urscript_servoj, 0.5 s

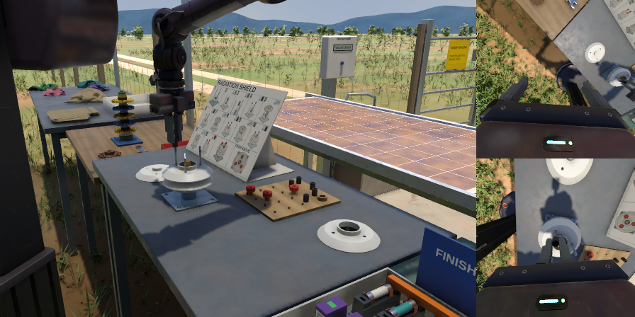R joints 89 32 -111 117 -71 -10 108, 361 -99 170, 0 0 -100, 91 -42 0, 13. L joints -25 136 32 105 -76 38 133, 461 318 443, 0 0 -100, 0 -100 0, 110. Torso joints 910. Base. Camera -511 -593 440, 89 32 -32, 34 -94 0
servoj([1.5543, 0.5563, -1.9374, 2.0372, -1.2411, -0.1830, 1.8919]) # right
rq_move(224) # right
servoj([-0.4409, 2.3743, 0.5562, 1.8245, -1.3187, 0.6712, 2.3150]) # left
rq_move(0) # left
set_torso([0.910])
set_base([0.000, 0.000, 0.0000])

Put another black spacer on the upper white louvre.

servoj([1.5468, 0.5531, -1.9414, 2.0293, -1.2350, -0.1898, 1.8866]) # right
rq_move(255) # right
